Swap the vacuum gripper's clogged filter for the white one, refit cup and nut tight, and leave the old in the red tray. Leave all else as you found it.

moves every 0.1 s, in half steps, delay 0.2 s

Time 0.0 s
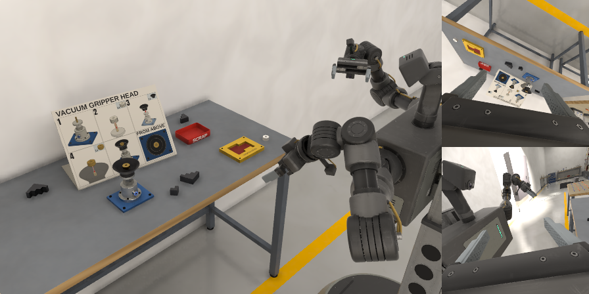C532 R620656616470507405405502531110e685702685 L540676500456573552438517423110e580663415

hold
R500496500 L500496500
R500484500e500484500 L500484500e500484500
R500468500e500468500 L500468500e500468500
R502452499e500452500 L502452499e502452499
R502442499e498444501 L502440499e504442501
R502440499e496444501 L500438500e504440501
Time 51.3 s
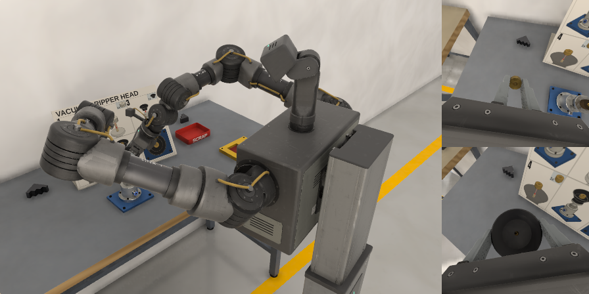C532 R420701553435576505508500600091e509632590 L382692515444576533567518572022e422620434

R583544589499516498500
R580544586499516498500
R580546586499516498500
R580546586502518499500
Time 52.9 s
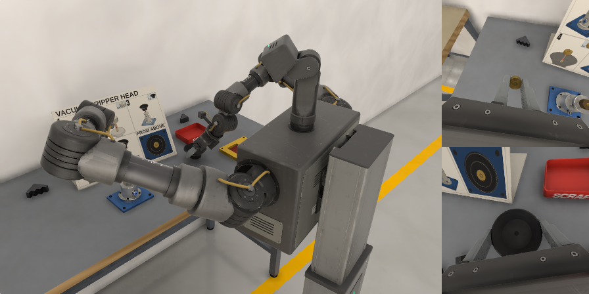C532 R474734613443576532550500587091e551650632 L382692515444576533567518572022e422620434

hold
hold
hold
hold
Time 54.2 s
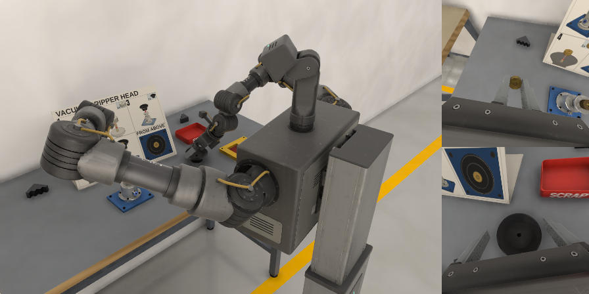C532 R474732613444576533551500586101e550649631 L382692515444576533567518572022e422620434

R422456413499484498474
R418460408500486500500
R418464408500484500500
R419464410500482500500
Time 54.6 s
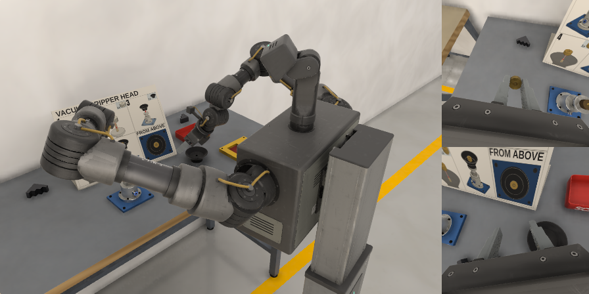C532 R461722599440576525539500592048e539641624 L382692515444576533567518572022e422620434

R417464411500480500500
R417464411501482502500e438482436
R418464408501482502500e441482433
R418464408501484502500e442484428
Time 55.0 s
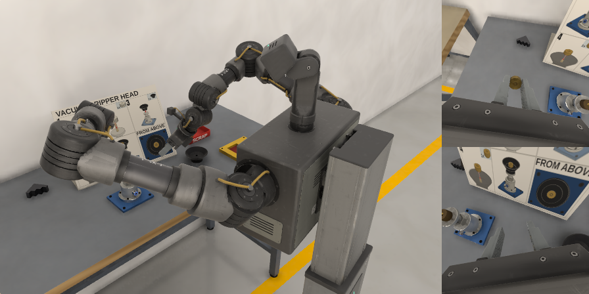C532 R446715582438576519529500596046e525637613 L382692515444576533567518572022e422620434

R418466408501484502500e446490429
R419472410499484504500e448496428
R425484417499480504500
R435498426499478504500
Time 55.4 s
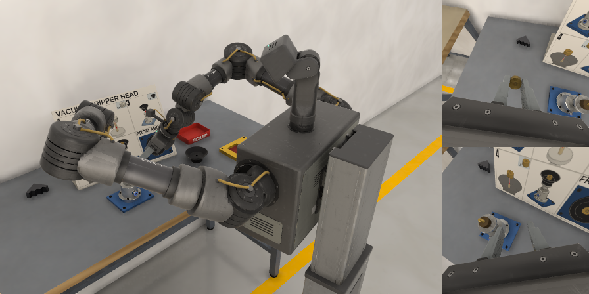C532 R430709565436576512518500598046e514635600 L382692515444576533567518572022e422620434

R460518452501482504500
R483534478
R497544497501496502500
R501542502
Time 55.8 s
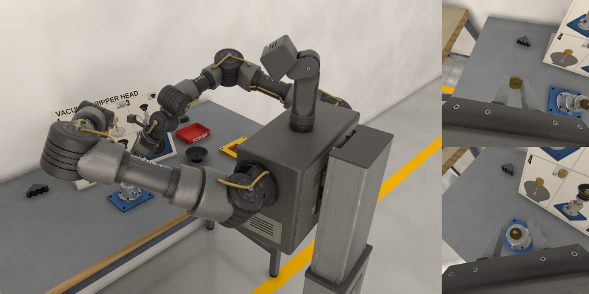C532 R418708551433574504505500600046e507637589 L382692515444576533567518572022e422620434

R501528502
hold
hold
R502500499500500500473
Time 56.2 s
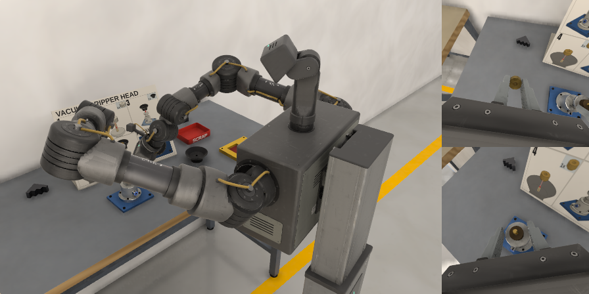C532 R417715551433574503504500600046e506642590 L382692515444576533567518572022e422620434

hold
hold
hold
hold
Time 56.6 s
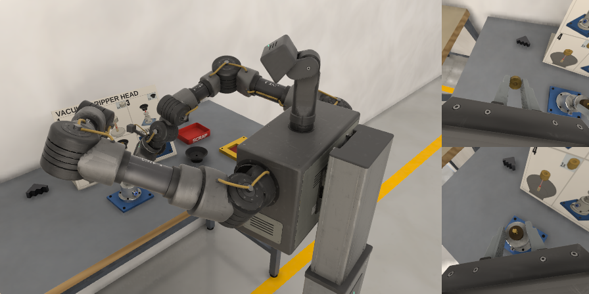C532 R417715551432574503504500600032e506642590 L382692515444576533567518572022e422620434

hold
hold
R502500499500500500490
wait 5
R500482500
R500464500
R500448500
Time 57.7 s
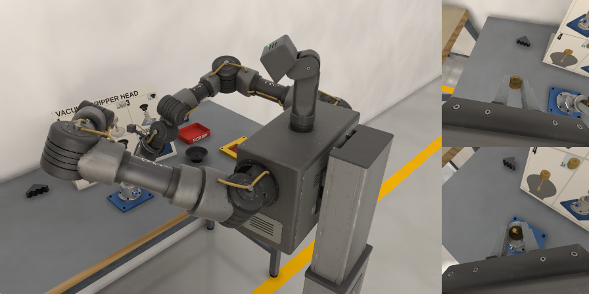C532 R417715551433574503504500600026e506642590 L382692515444576533567518572022e422620434

R503448503
R514456519499508498500
R527466538499516496500
R548484566499522496500e530474535
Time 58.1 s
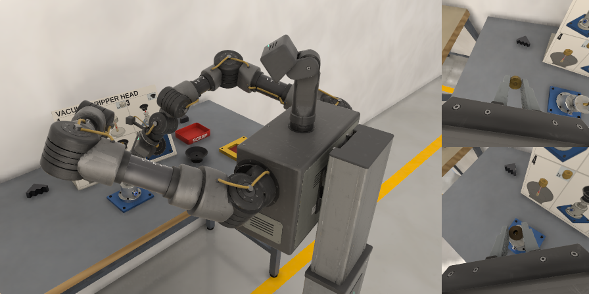C532 R418707551432574503504500600026e507638590 L382692515444576533567518572022e422620434

R563498587499522498500e543480556
R574512600499518498500
R577520604499516498500
R574524602499516498500
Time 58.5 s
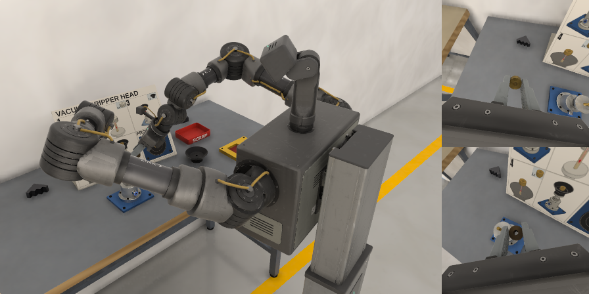C532 R427704563435575511517500599026e512633596 L382692515444576533567518572022e422620434

R574524600499518498500
R570524602501520497500e564506562
R569524606501522497500e564506557
R562524610499520498500e566510555
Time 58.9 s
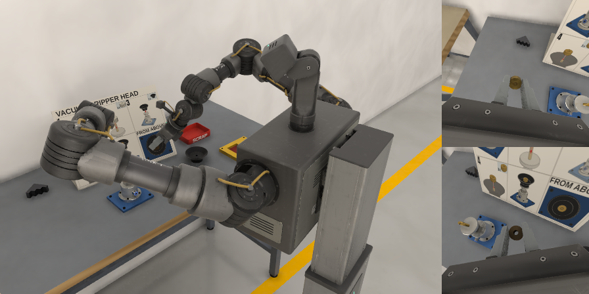C532 R441708582437575517527501596026e523634610 L382692515444576533567518572022e422620434

R559524613499520498500
R553524613500520500500
R549524615502522499500
R542524619502522499500
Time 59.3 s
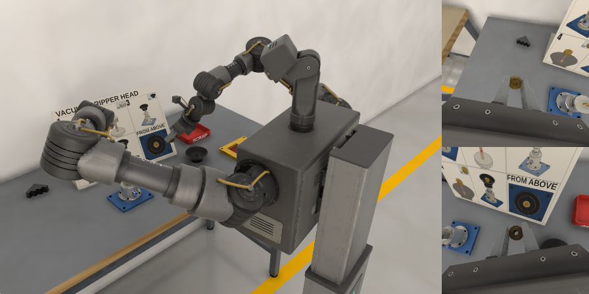C532 R452713603440576525540500592026e536636621 L382692515444576533567518572022e422620434

R538522620503520501500e559522534
R534524621501520502500e560522531
R532524622501518502500e555522527
R530526621501516502500
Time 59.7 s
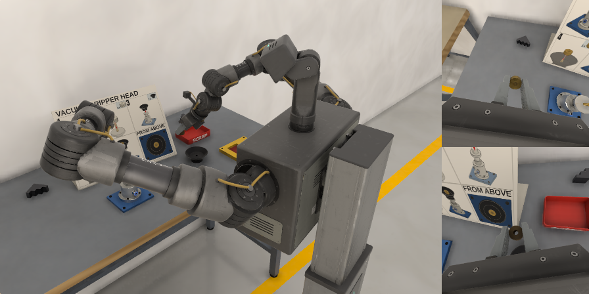C532 R460717625444576534552500586026e548641629 L382692515444576533567518572022e422620434

R529528619503516501500
R527532613503518501500
R524538603503520503500
R519540572503518503500
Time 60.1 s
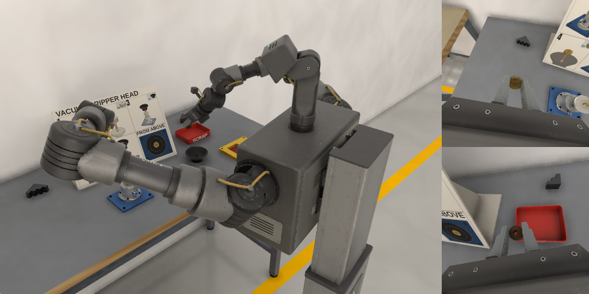C532 R466722648448575540561500579026e557645633 L382692515444576533567518572022e422620434

R512536538501514504500
R504522513501510502500
R501510502
hold
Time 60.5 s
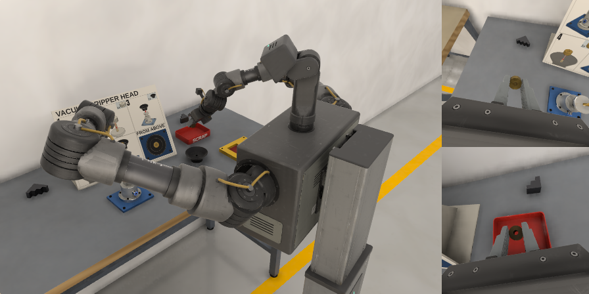C532 R469729661451574546569500572026e560651635 L382692515444576533567518572022e422620434

hold
hold
R500516500
R500534500
R500548500e489524499
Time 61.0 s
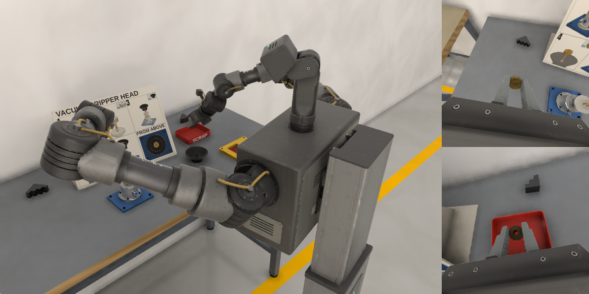C532 R469730661452574547570500571026e559652635 L382692515444576533567518572022e422620434

R500546500e489522499
R499538498
R502528499500500500516
R502516499
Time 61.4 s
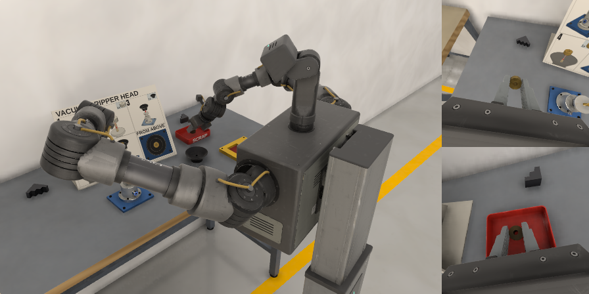C532 R469737661452574547570500571026e558656635 L382692515444576533567518572022e422620434

hold
hold
hold
hold
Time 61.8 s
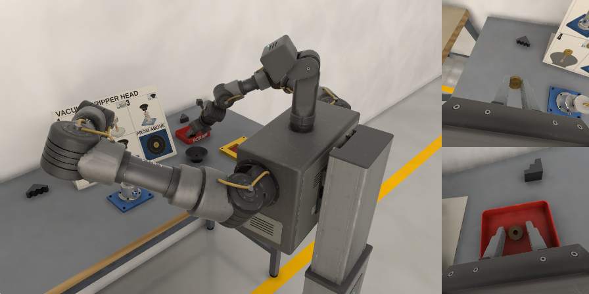C532 R469741661452574547570500571042e557659634 L382692515444576533567518572022e422620434

hold
hold
hold
R502498499
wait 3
R501476502
R504452501500500500518
R527436500500506500500
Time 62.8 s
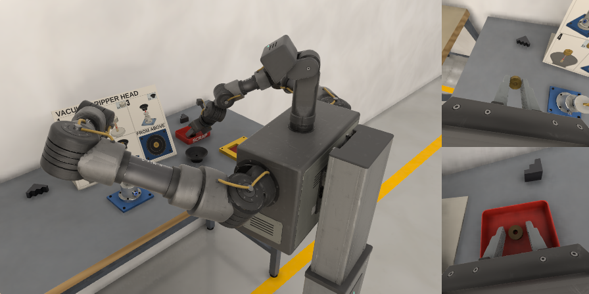C532 R469741661452574547570500571042e557658634 L382692515444576533567518572022e422620434

R558442496497514499500
R589456497497518499500
R612470496497516499500e581472516
R627486496499514498500e599482515
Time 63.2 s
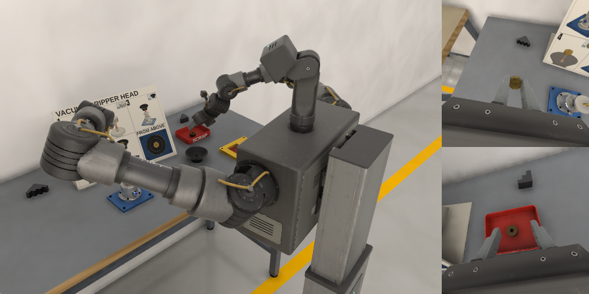C532 R475730660454574549574501567060e562653636 L382692515444576533567518572022e422620434

R630492494497512499500e602486512
R630494494497512499500
R630494492497514499500
R630494492499516498500
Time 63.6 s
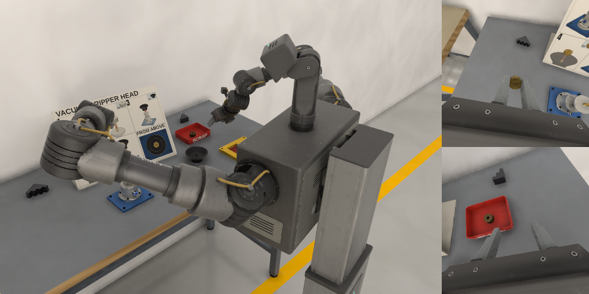C532 R498727660459575552579501561060e579649639 L382692515444576533567518572022e422620434

R630494494499516498500
R632498494499514496500
R630500494499512498500
R628506493499514498500
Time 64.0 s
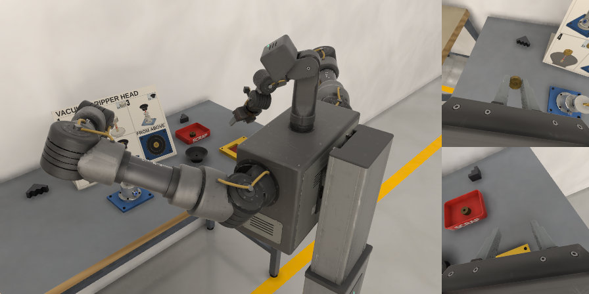C532 R522726658465575555585501553060e599649638 L382692515444576533567518572022e422620434

R618512494499514498500
R587520496499514498500
R554528498499514498500
R521522500
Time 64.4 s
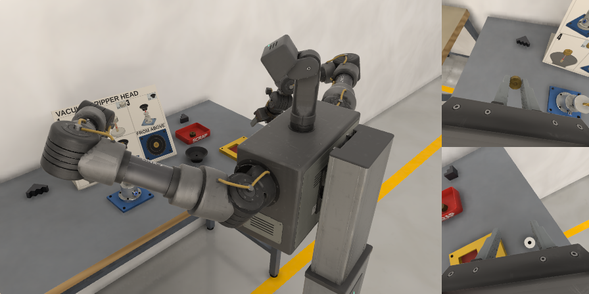C532 R545727657470576558589500546060e621654633 L382692515444576533567518572022e422620434

hold
R502502499
hold
hold
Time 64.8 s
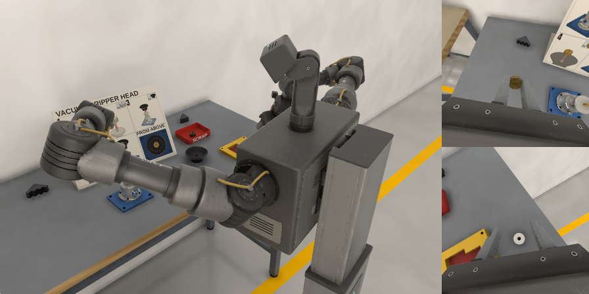C532 R550730657473576559591500541060e625656632 L382692515444576533567518572022e422620434

hold
R498500501
hold
hold
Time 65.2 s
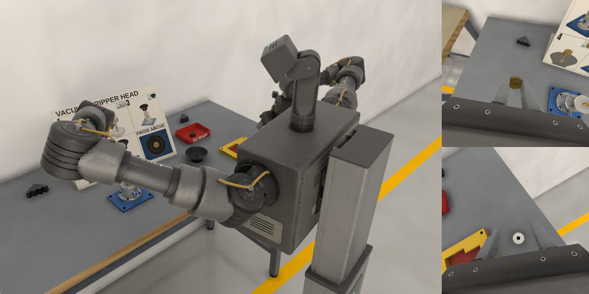C532 R550730657473576559591500541060e625656631 L382692515444576533567518572022e422620434

R500500500
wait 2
R502514493500500500484
R504530486
R507542487
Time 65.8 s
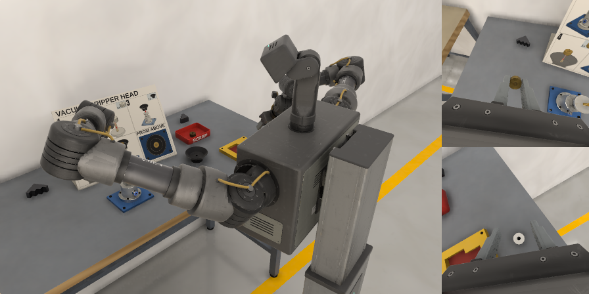C532 R550730657473576559591500541060e625656632 L382692515444576533567518572022e422620434

R504546492
R502544499
R500540500
R500524500
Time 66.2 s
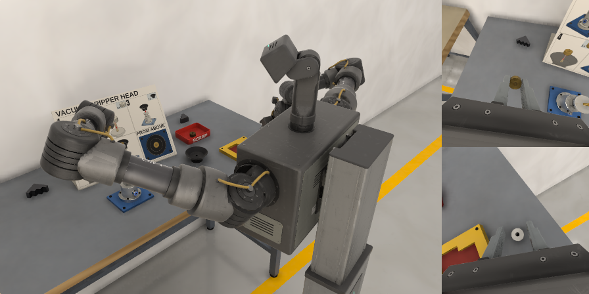C532 R550737655474576559591500541044e625658632 L382692515444576533567518572022e422620434

hold
hold
R499498498501500502475
hold
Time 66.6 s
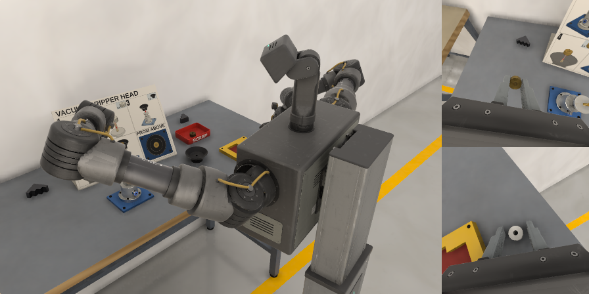C532 R550742655474576559591500541044e624660632 L382692515444576533567518572022e422620434

R500500500
hold
hold
hold
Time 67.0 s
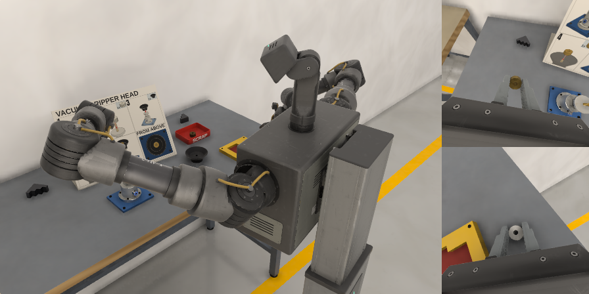C532 R550742655473576559591500541026e625660632 L382692515444576533567518572022e422620434

hold
R500500500500500500490
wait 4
R500478500
R494456495499496498500
R472442477497488497500
R444446457494478495500
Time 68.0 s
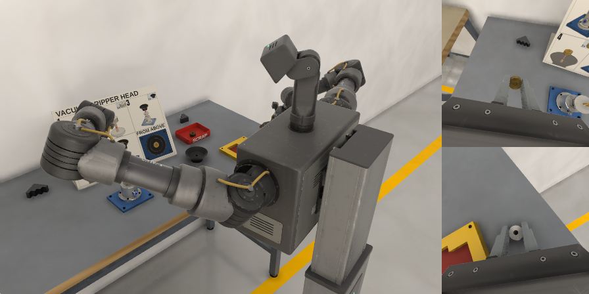C532 R550740655473576559591500541025e625660632 L382692515444576533567518572022e422620434

R419454437494476495500 L499500498
R406462429496478495500e376456533
R401470425497480497500e348444531
R401472425497482497500
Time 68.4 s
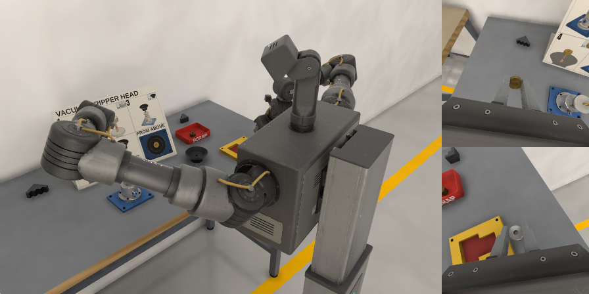C532 R540730647467578553585500553025e618655634 L382692515444576533567518572022e422620434

R402474422497480497500e348434504
R402474422497480499500e357440493
R402476422497478499500e366444482
R402476422497478499500e377462476
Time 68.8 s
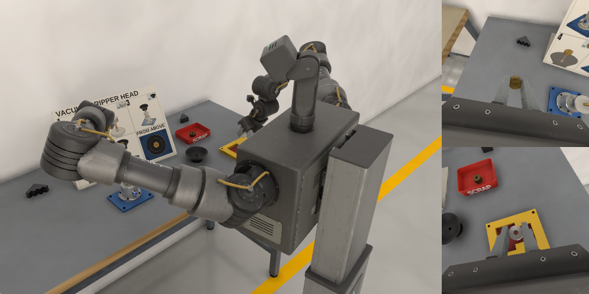C532 R521725633463580547578499563025e590645638 L382692515444576533567518572022e422620434

R402476422497478499500e390466472
R402476422497476499500e399472467
R400476423498476501500e406474463
R402474422498476501500
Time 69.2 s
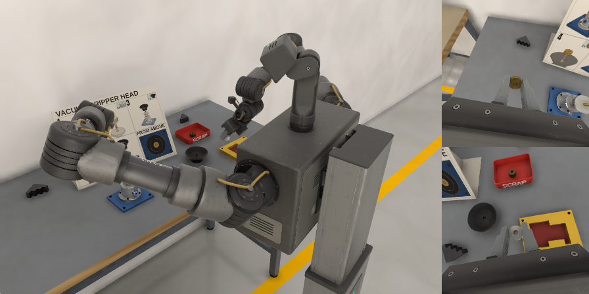C532 R502721618457581541568499573025e565636634 L382692515444576533567518572022e422620434

R402474422498478501500
R401474420498478501500
R402474422498478501500
R402474424499476503500e436488457
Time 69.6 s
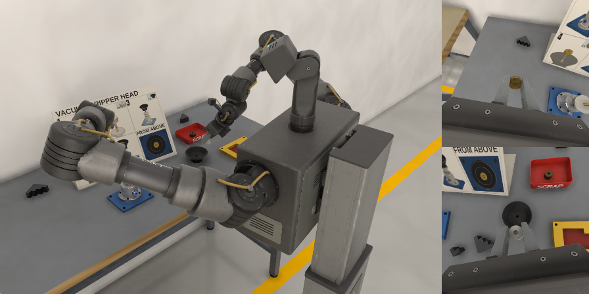C532 R484716603452581533556500583025e548632627 L382692515444576533567518572022e422620434

R402474424501476502500
R400474423501476504500
R402474422499478504500
R402474422499478504500
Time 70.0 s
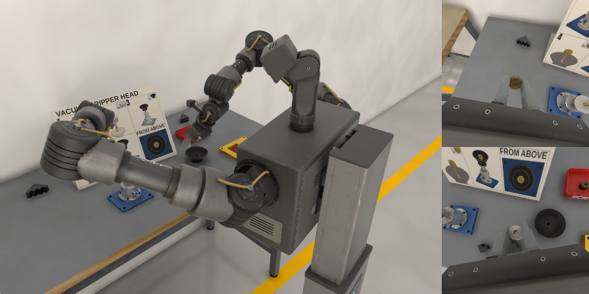C532 R465711589447581525543500590025e535629618 L382692515444576533567518572022e422620434

R402474422499476504500
R402474424501476504500
R402474422501480504500
R402474422501482504500
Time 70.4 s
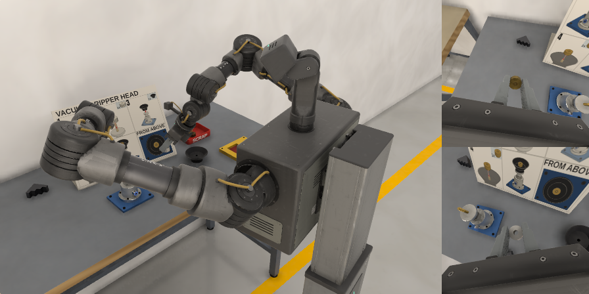C532 R447707574442580517529501596025e523630608 L382692515444576533567518572022e422620434

R402478422501482504500
R404484423502480506500
R418498434502478508500
R438510450501476508500
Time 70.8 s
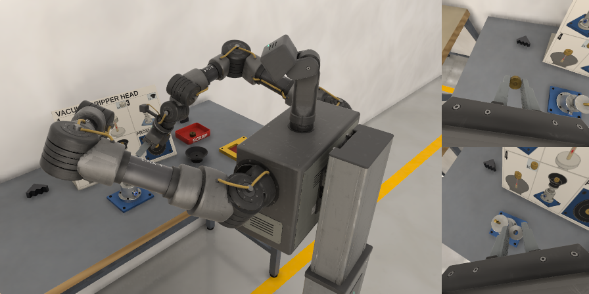C532 R428702559439579510517501599025e513631596 L382692515444576533567518572022e422620434

R464518474500482506500
R485522492
R498516501501496502500
hold
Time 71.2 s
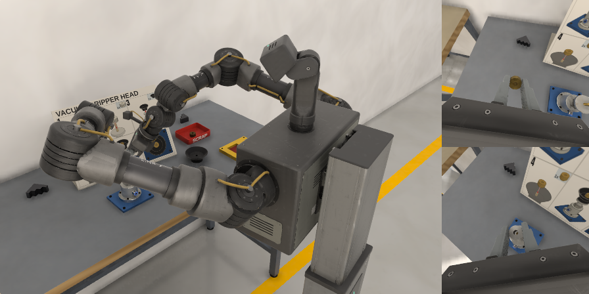C532 R417704550436577502504500600025e507635588 L382692515444576533567518572022e422620434

R502502499
hold
hold
R501502502
R503506501
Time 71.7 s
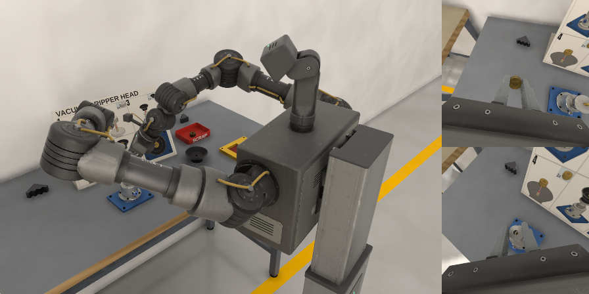C532 R417706551435576502503500600025e507637589 L382692515444576533567518572022e422620434

R502510499
R502510499
R500512500
R500510500
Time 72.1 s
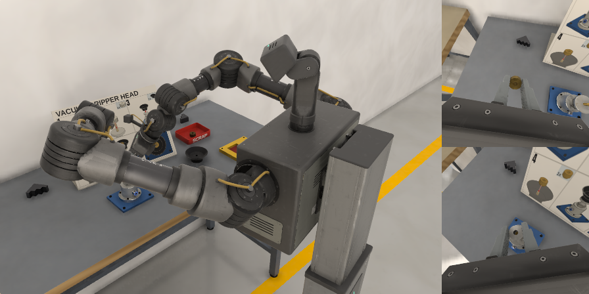C532 R417707551435576502503500600025e506637589 L382692515444576533567518572022e422620434

R500508500
hold
hold
hold
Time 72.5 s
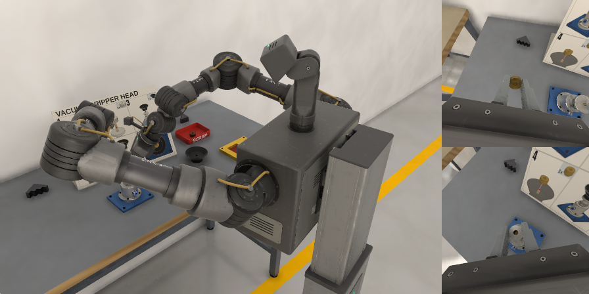C532 R417709551435576502503500600025e506639589 L382692515444576533567518572022e422620434

R501512502
R501526502
R500536500
R502532499500500500519
R502520499
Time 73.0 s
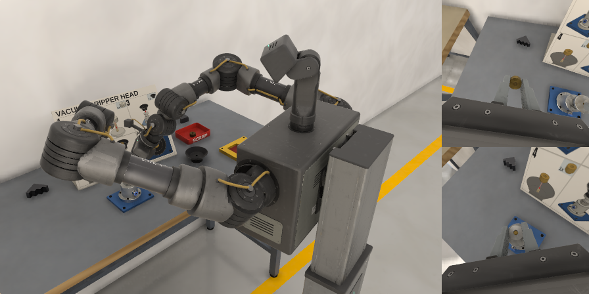C532 R417712551435576502503500600025e506640589 L382692515444576533567518572022e422620434

hold
hold
R500500500
hold
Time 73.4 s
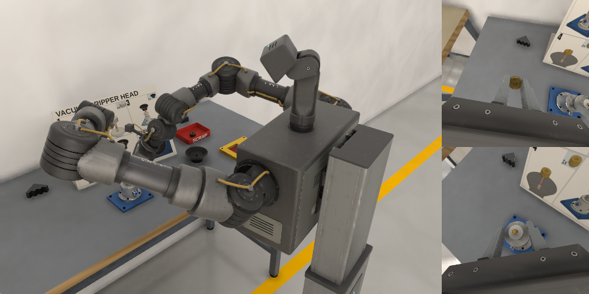C532 R417715551435576502503500600044e505643590 L382692515444576533567518572022e422620434

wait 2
R500476500500500500516
R503454501500502500540
R512440513500508500540
R528448529499516498540e518454509
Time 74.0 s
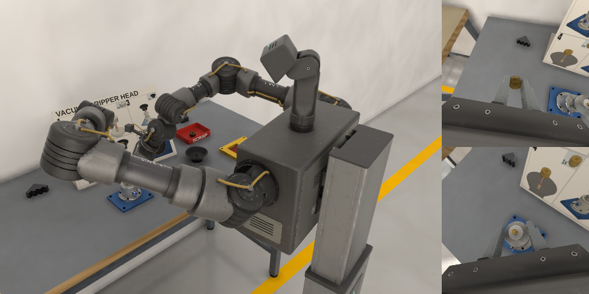C532 R417715551436576502503500600044e505643589 L382692515444576533567518572022e422620434

R549470556499520498540e529464533
R569494579499520498536e543478558
R582516592500518500500
R584524593500516500500
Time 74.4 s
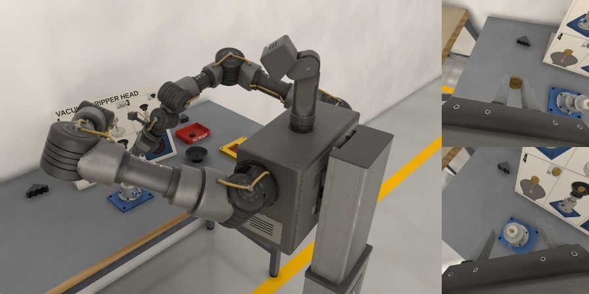C532 R422705555436577507511500599089e509635592 L382692515444576533567518572022e422620434

R583528591500516500500
R583528591501518497500
R583528589501518497500
R581528590500518500500e562508558
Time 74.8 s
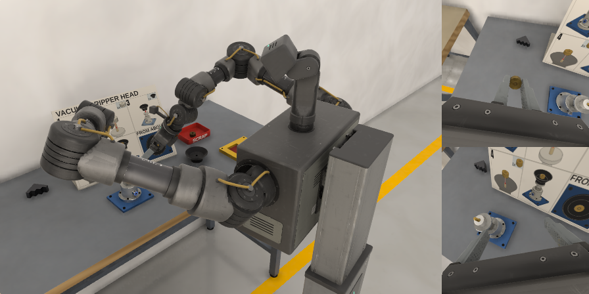C532 R437709573437577514522501598110e519635606 L382692515444576533567518572022e422620434

R583528591500518500500
R583530591500518500500
R581530590500516500500
R580534588500514500500
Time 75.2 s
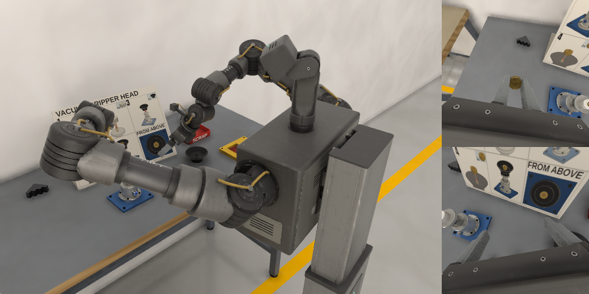C532 R453714590439577521534500594110e532637618 L382692515444576533567518572022e422620434

R577538585501516502500
R570540576503518501500e566526536
R550542553503518501500
R527536531501516502500
